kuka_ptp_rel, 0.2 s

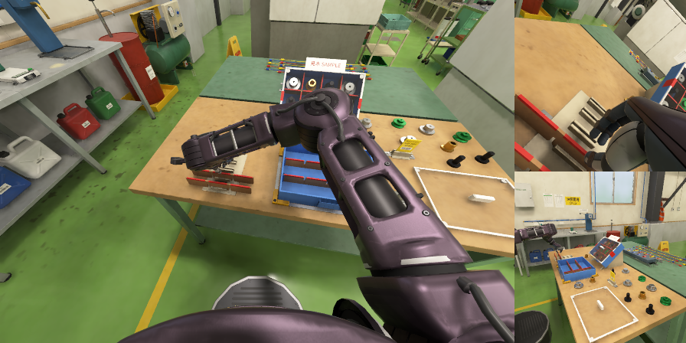R joints 96 -4 -112 91 58 -80 114, 496 126 75, 3 -1 -100, 98 -17 3, 15, tips 12 26 104, 20 53 106, 6 53 105, -8 34 55, -18 33 49. Torso joints 633. Base. Head 0 52. Camera 126 1 527, 62 0 -79, 0 -100 0

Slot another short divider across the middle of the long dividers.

PTP_REL {A1 -1.84, A2 -0.66, A3 -0.08, A4 -1.20, A5 -1.35, A6 -0.43, A7 0.37}
GRIP(15.4)
SET_torso({t1 4.3})
